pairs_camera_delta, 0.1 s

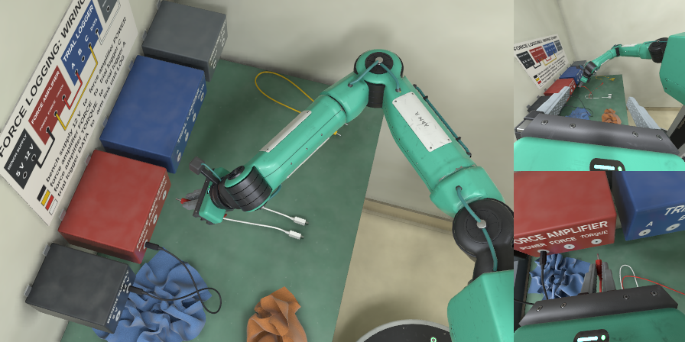R -147 67 1317, -62 16 76, 28 -87 41, 11. L 2 416 820, 9 -77 63, 93 29 23, 110. Camera 2266, 0 -43 -90

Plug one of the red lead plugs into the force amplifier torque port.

R: position x=-17 y=-5 z=+3 grip=-11 | L: position x=+0 y=+0 z=+0 rotation rx=+0.0 ry=+0.0 rz=+0.0
